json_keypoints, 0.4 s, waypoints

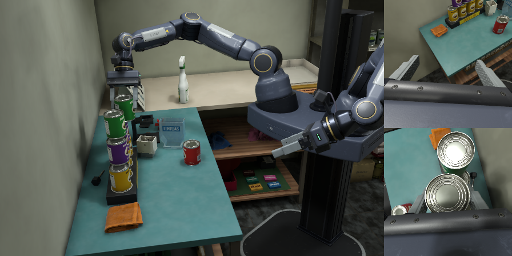R 571 -430 276, 36 36 -86, 70 -71 -1, 67. L 457 151 283, 44 -74 -51, -90 -37 -24, 110. Base. Camera 1189 619 766, -60 -67 -44, -73 68 -4
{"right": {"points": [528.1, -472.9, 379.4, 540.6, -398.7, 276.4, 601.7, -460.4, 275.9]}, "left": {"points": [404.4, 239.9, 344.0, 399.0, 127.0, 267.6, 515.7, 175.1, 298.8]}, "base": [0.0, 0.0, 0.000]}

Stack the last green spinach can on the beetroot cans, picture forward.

{"right": {"points": [554.3, -492.7, 359.3, 570.7, -422.0, 256.3, 624.9, -476.5, 256.2]}, "left": {"points": [404.5, 239.9, 343.8, 399.1, 126.8, 267.5, 515.8, 174.9, 298.8]}, "base": [0.0, 0.2, 0.000]}
